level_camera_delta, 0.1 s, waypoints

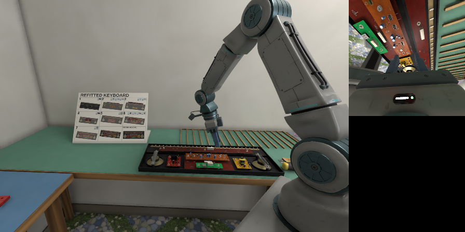R 203 353 710, 31 95 -9, 29 0 96, 43. Base. Camera 445, 0 30 95, 100 -1 0

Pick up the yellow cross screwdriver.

R619500470496496482500 B500500500
